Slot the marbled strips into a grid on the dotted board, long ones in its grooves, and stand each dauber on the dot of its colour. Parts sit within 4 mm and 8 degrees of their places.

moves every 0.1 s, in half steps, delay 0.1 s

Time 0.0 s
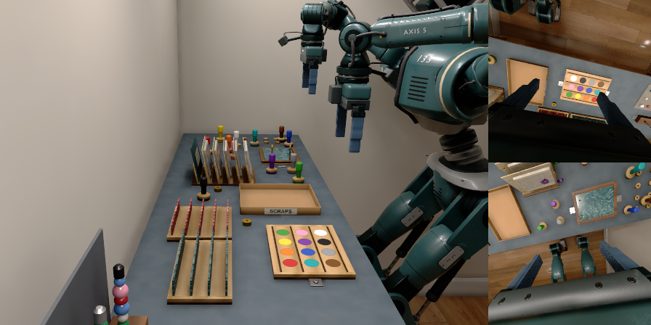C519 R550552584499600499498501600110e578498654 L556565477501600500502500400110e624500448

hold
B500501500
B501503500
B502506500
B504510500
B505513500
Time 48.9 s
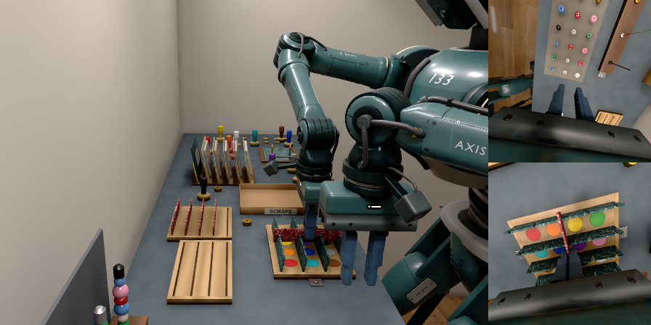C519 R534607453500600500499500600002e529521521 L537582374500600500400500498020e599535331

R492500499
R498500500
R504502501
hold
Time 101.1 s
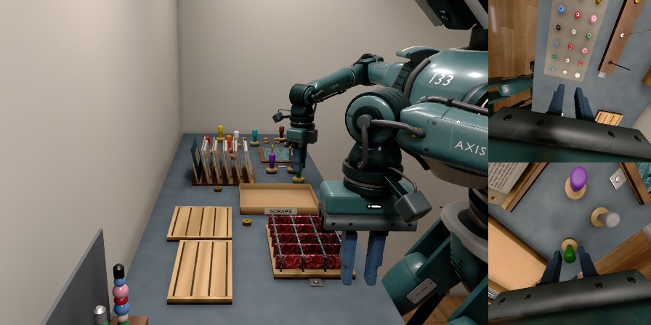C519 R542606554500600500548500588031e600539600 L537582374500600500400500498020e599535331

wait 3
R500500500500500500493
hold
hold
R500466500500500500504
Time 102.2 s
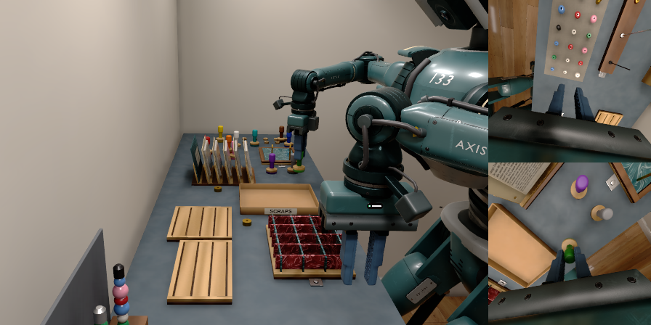C519 R541595549499600500548500588019e598537600 L537582374500600500400500498020e599535331

R479488402
R478494398
R478496396e393452450
R476496397
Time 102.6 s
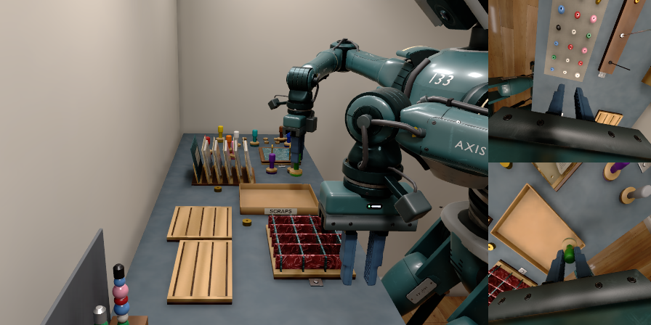C519 R535592526500600501548499588019e570525591 L537582374500600500400500498020e599535331

R476496398498500502500
R478496398
R478496398
R476496398e425482409
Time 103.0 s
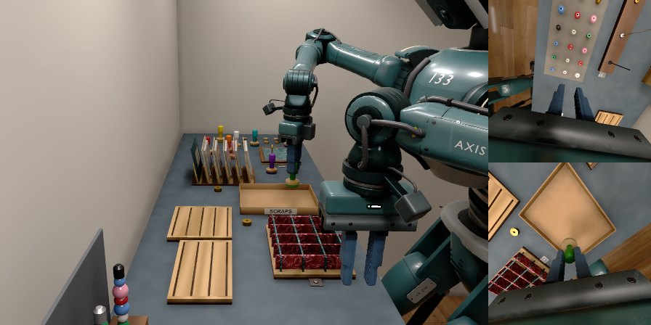C519 R531591507499600501548500588019e554520579 L537582374500600500400500498020e599535331

R476496398e435482409
R478494398e445486407
R478496400
R479500406
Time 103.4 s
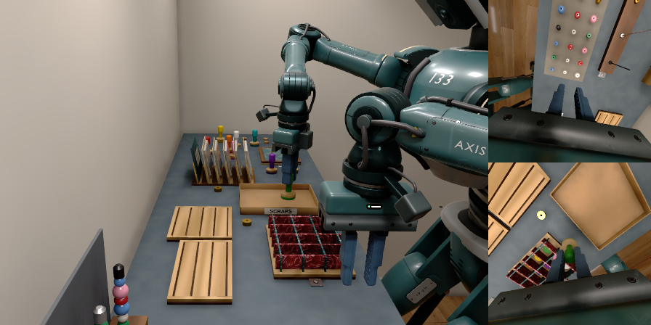C519 R526590482499600501548500588019e537517553 L537582374500600500400500498020e599535331

R483506418
R487512445498500502500
R494518473
R499514492
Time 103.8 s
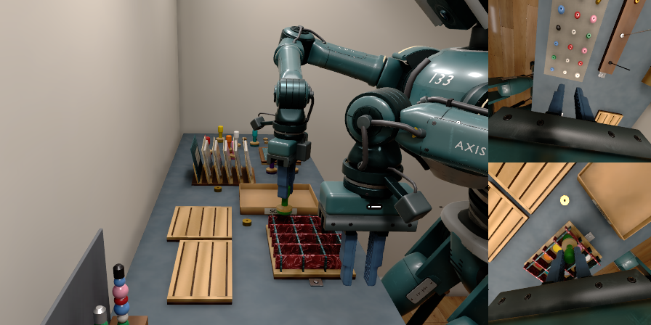C519 R523592469499600500548500588019e533518542 L537582374500600500400500498020e599535331

R500506498
hold
hold
R498508500
R496518499498500498500
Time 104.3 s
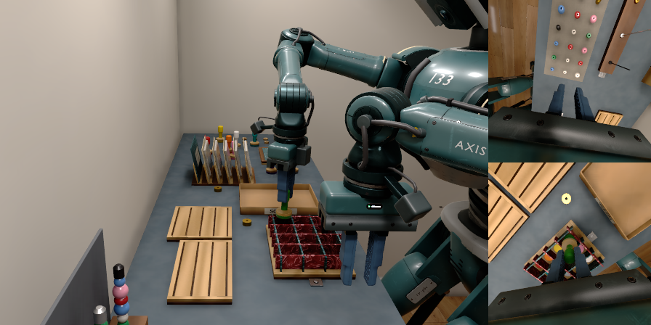C519 R523593469499600500548501588019e532519541 L537582374500600500400500498020e599535331

R498528498
R500534500
R502532500
R500528500
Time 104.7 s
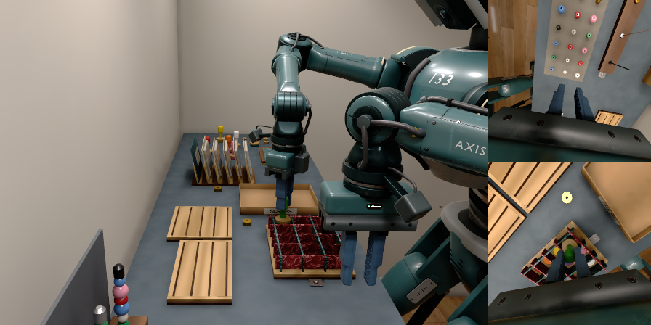C519 R522598468499600499548501588019e531522540 L537582374500600500400500498020e599535331

R500520500
R500512500
hold
hold
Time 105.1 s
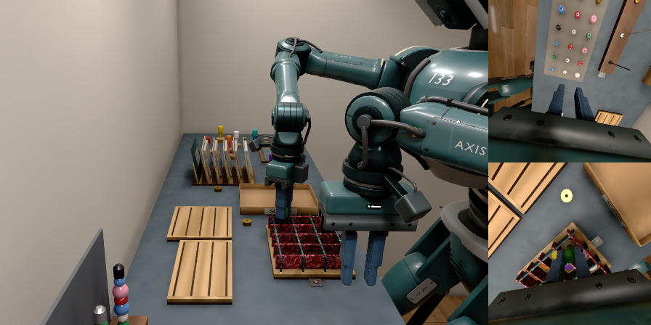C519 R522603468499600499548501588019e531525540 L537582374500600500400500498020e599535331

R500502500500500500513
hold
hold
hold
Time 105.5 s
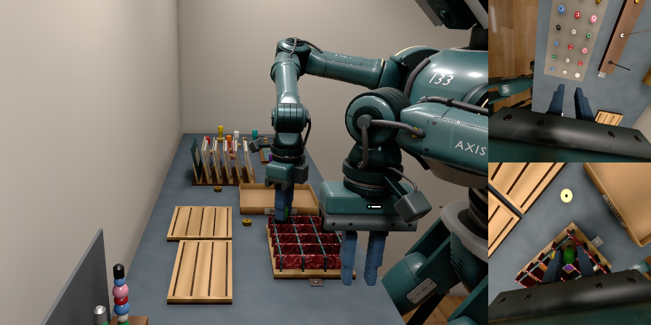C519 R522603468499600499548501588032e530525540 L537582374500600500400500498020e599535331

hold
hold
R500466500e505476505
R499438508e510462513
R501446542500504500500e519468546
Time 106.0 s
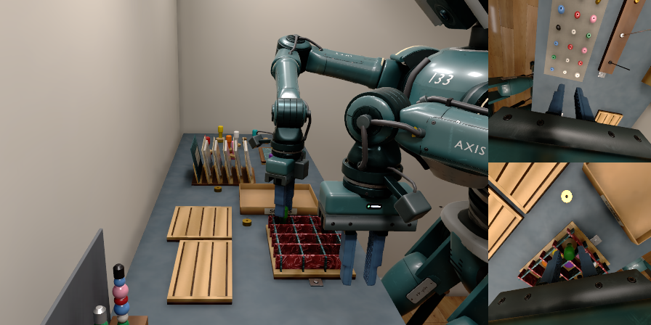C519 R522598469499600499548501588032e531523540 L537582374500600500400500498020e599535331

R500472579500508500500e530480576
R500490601500510500500
R500500603502510500500
R500506603502510498500
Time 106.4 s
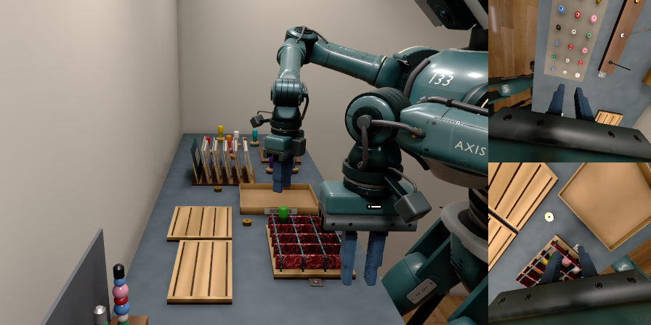C519 R523593488499600499554501584032e539519559 L537582374500600500400500498020e599535331

R500506605502510498500
R500506605502508500500
R500506603502508500500e567508579
R500506603500510500500e572510570
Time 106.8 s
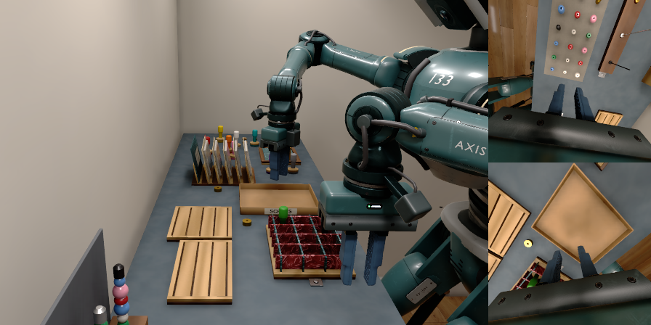C519 R523594508500600499559501581032e549521574 L537582374500600500400500498020e599535331

R500506605500510500500
R500506605502510500500
R500504603502510500500
R500504605502510498500
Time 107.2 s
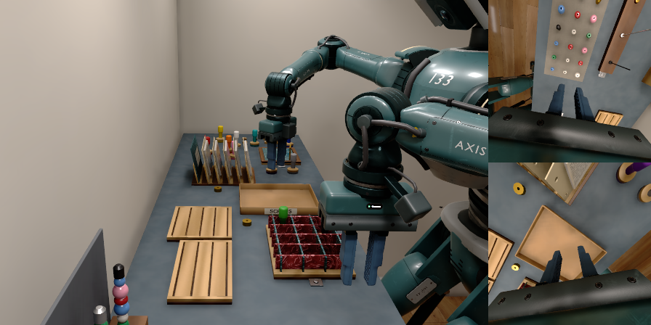C519 R523595534499600499565501576032e570526591 L537582374500600500400500498020e599535331

R500506603502510500500
R500506603502510500500
R500506603502510500500
R499504599502510500500
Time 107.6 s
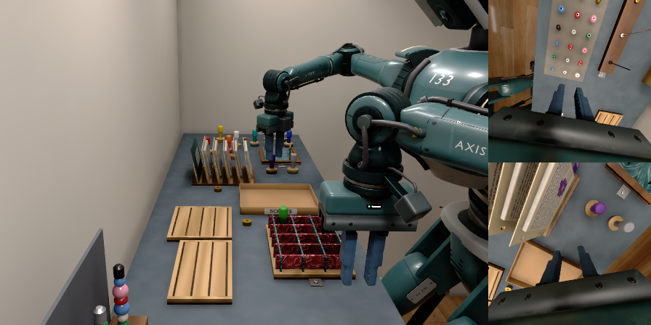C519 R522596554500600499570501571032e582531596 L537582374500600500400500498020e599535331

R501504595502510500500
R502504577500508500500
R502504552
R500502526502502500500
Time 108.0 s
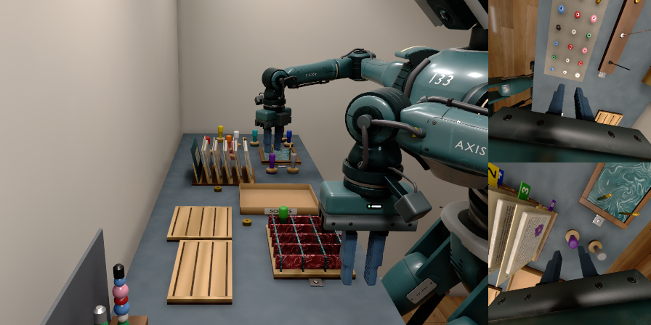C519 R523598572500600499574501567032e592535599 L537582374500600500400500498020e599535331

R499500508
hold
hold
hold
R500516498
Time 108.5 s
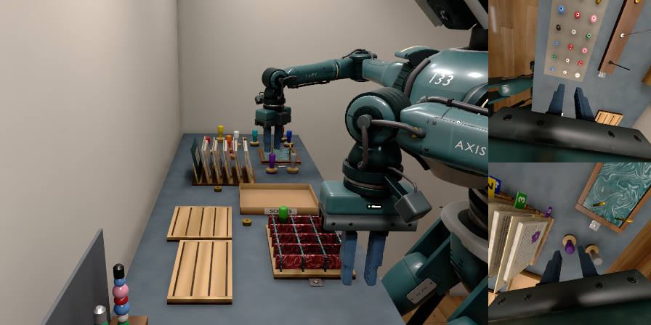C519 R523598574500600500575500566032e593536599 L537582374500600500400500498020e599535331

R500534498
R500540500
R500532498
R502518498
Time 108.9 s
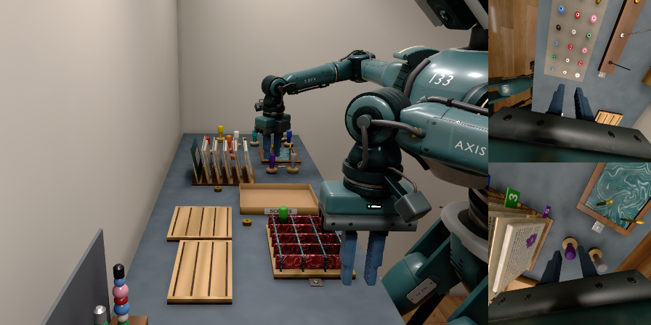C519 R523605574500600500575500566032e592536599 L537582374500600500400500498020e599535331

R500506500
hold
R500500500500500498482
Re498494498
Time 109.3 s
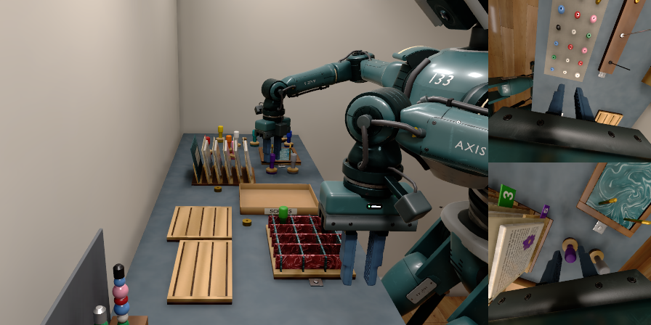C519 R523606574500600500575500566030e592536599 L537582374500600500400500498020e599535331

hold
hold
hold
hold
R500466500500500500493
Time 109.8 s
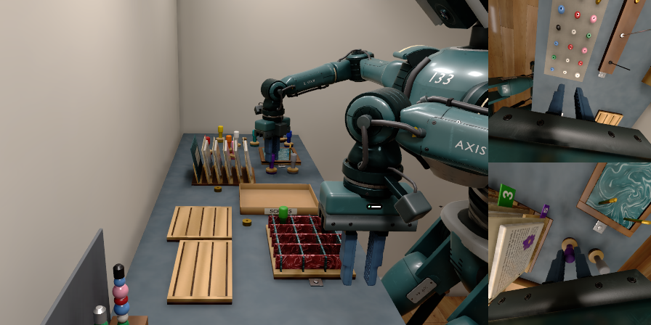C519 R523606574501600500575500566019e591536599 L537582374500600500400500498020e599535331

R499432494
R502432463
R505454428500500500504
R507476406e466478491
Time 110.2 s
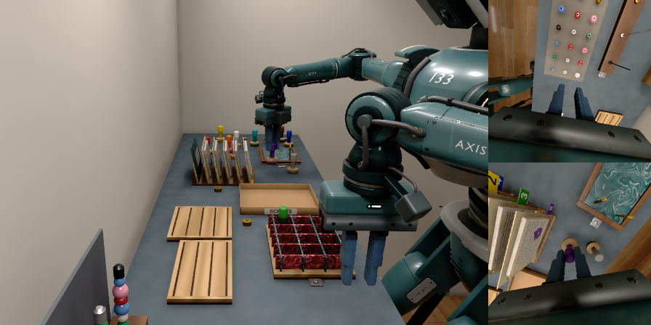C519 R523595571500600500575500566019e592535599 L537582374500600500400500498020e599535331

R508490396e456472489
R509494391e445470482
R509496391498500500500
R509498391
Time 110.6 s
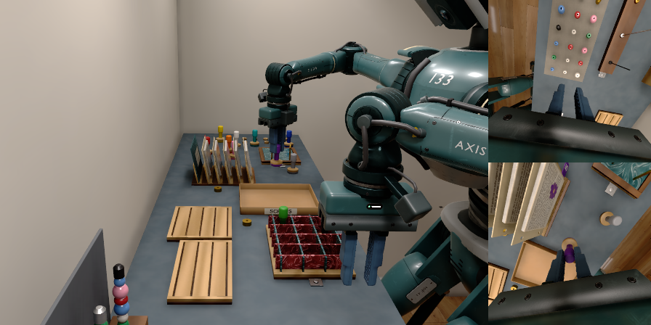C519 R525591546500600501575499566019e578528595 L537582374500600500400500498020e599535331

R509498391
R509496391e422470454
R509496391e420468444
R509496391e421470435
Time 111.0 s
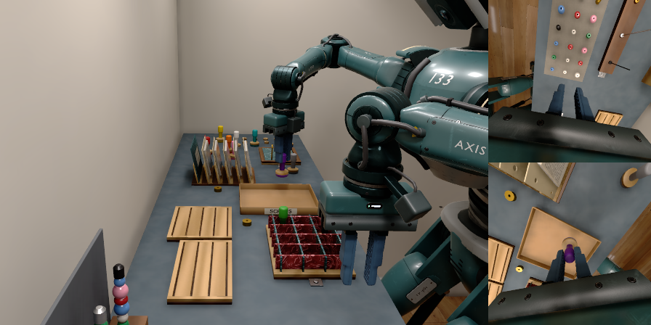C519 R527591522501600500575499566019e561521585 L537582374500600500400500498020e599535331

R510496393498500500500e426476431
R510496393e429480422
R509496391e432482414
R509496391e439486408
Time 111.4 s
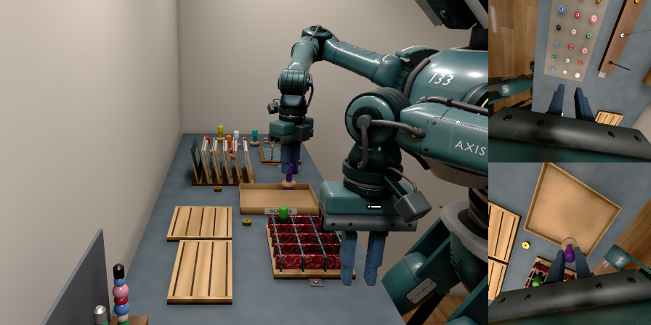C519 R529590502501600500575500566019e549517572 L537582374500600500400500498020e599535331

R509496391e447490405
R510496393e454492402
R510496393e462494401
R509500399498500500500e471500405
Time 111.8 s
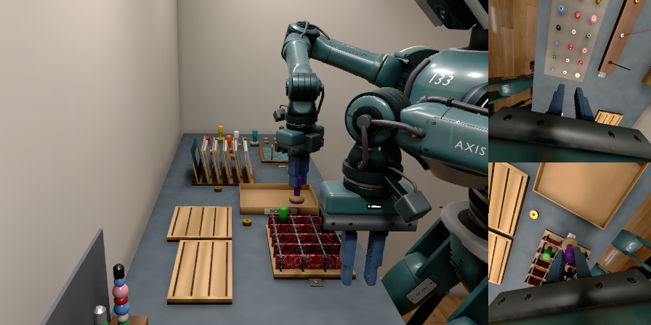C519 R531589478501600500575499566019e536515550 L537582374500600500400500498020e599535331

R508504410e478506414
R507514438e486508439
R503520467
R500514490
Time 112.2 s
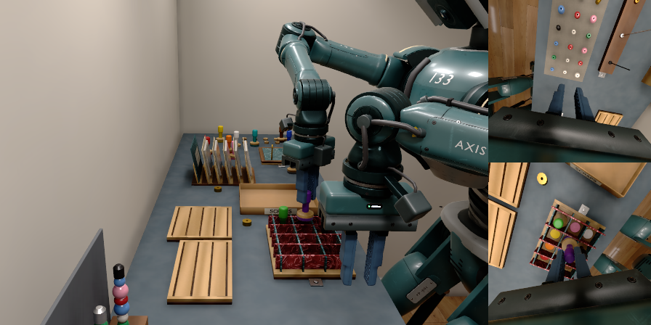C519 R533591460501600500575499566019e531516532 L537582374500600500400500498020e599535331

R500504498
hold
hold
R500510502
R500520502
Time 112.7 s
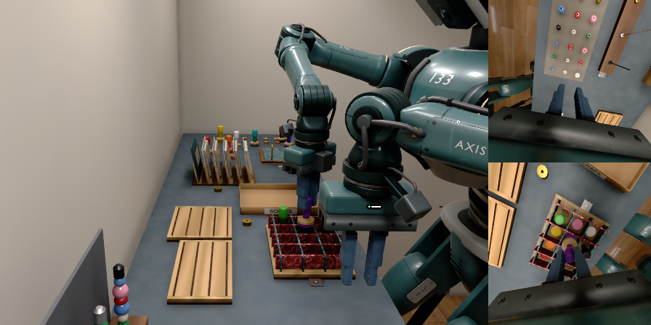C519 R533592458501600499575500566019e531517530 L537582374500600500400500498020e599535331

R500530500
R500536500
R502534500
R502526500
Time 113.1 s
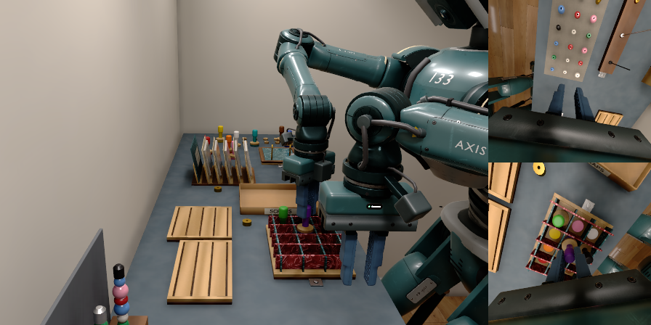C519 R533599458501600499575500566019e530521529 L537582374500600500400500498020e599535331

R500518500
R500512500
R500506500
hold
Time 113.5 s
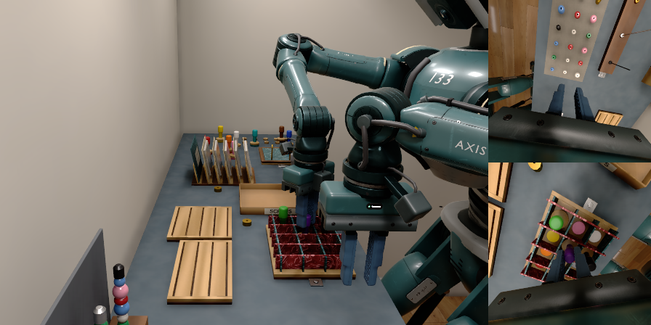C519 R533603458501600499575500566019e529522529 L537582374500600500400500498020e599535331

hold
R500502500500498500513
hold
hold
hold
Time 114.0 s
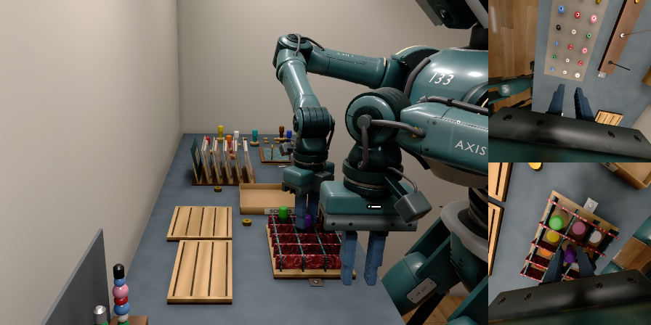C519 R533603458501600499575500567030e529522529 L537582374500600500400500498020e599535331

hold
hold
R500466500
R499438508
R501448544
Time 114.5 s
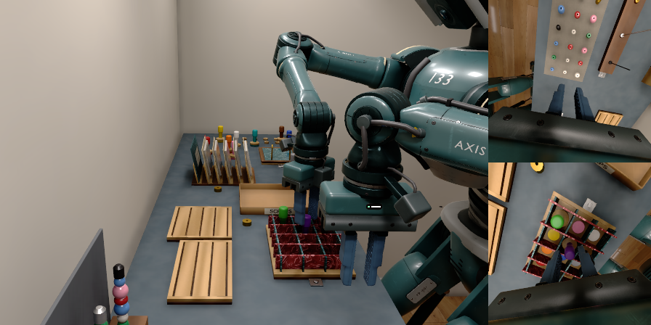C519 R533598458501600499575500567032e530521529 L537582374500600500400500498020e599535331

R503474583e521478580
R504492601502502500500e527484595
R506500602e533492596
R506504604
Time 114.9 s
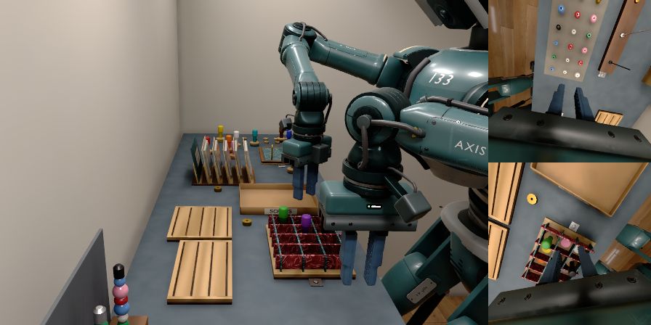C519 R534593476500600500575500566032e534516545 L537582374500600500400500498020e599535331

R504504605
R504506605
R506506604
R506504604e575514589
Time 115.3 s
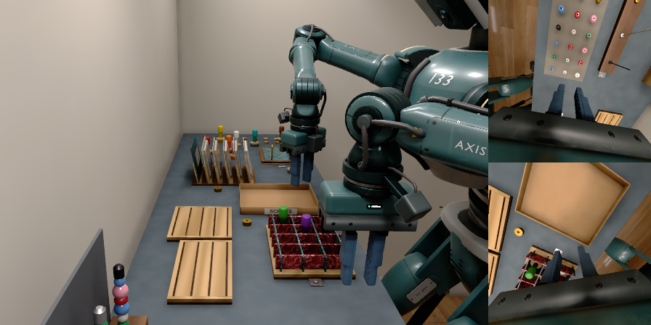C519 R536594501500600499575500566032e549518572 L537582374500600500400500498020e599535331

R506504604e584516584
R506504604e591524579
R504506603e596532572
R506506604e601536561
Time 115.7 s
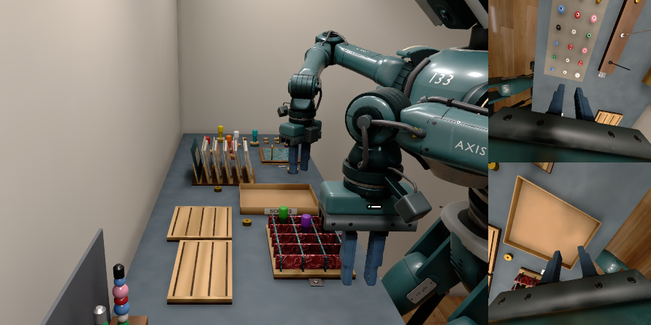C519 R537595524500600499575500566032e569524590 L537582374500600500400500498020e599535331

R506504604
R504504605
R504504605
R506504604
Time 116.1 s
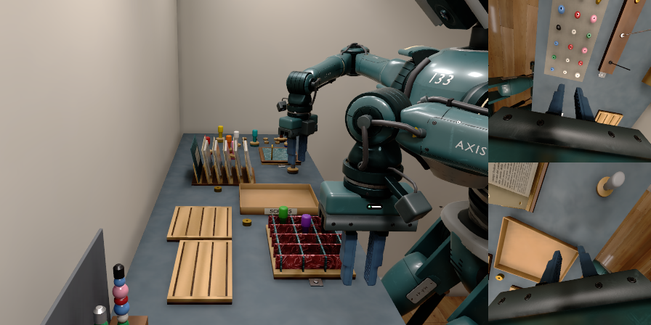C519 R538596543500600499575501566032e586531598 L537582374500600500400500498020e599535331

R506504604
R504504603
R503504595
R504504576
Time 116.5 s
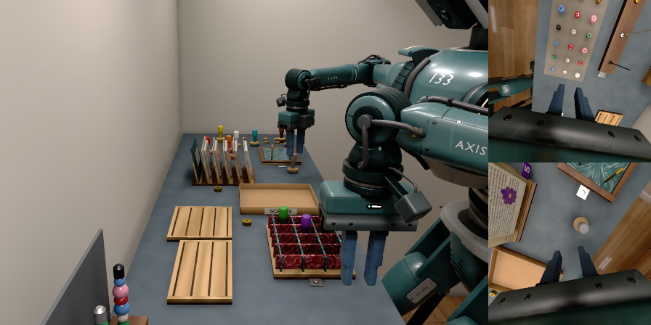C519 R539597568500600499575501566032e607541600 L537582374500600500400500498020e599535331

R504502554e522514497
R500500528502500500500e506512497
hold
hold
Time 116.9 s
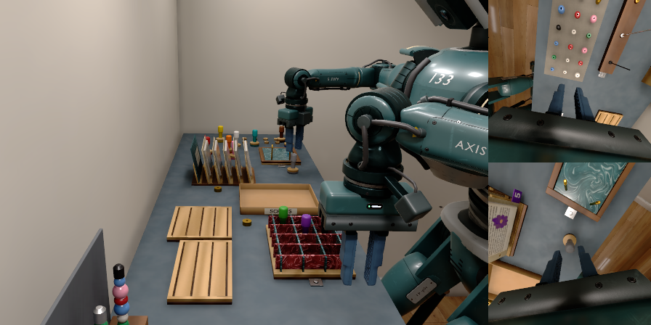C519 R539597575500600500575500566032e611544600 L537582374500600500400500498020e599535331

hold
R502518498
R502536498
R502540500
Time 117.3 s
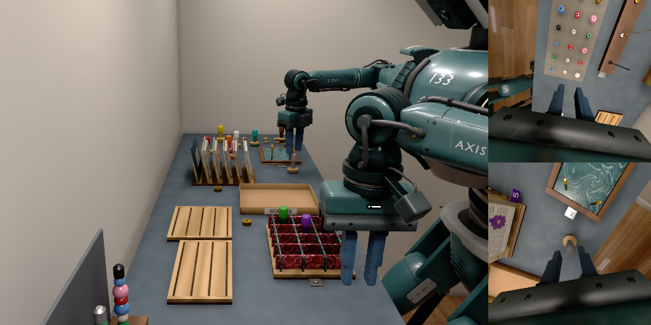C519 R540601575500600500575500566032e610544600 L537582374500600500400500498020e599535331

R500534500
R500520500
hold
hold
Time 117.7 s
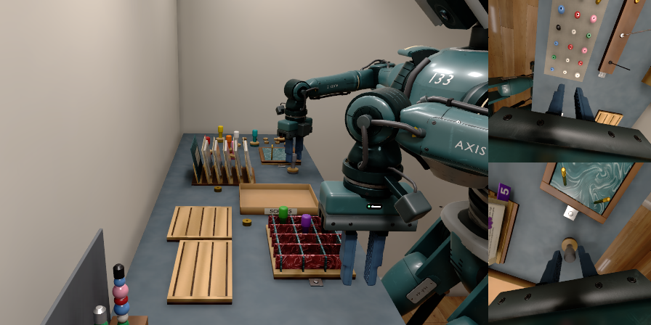C519 R540606575500600500575500566032e610543600 L537582374500600500400500498020e599535331

R500498500500500500482
hold
hold
hold
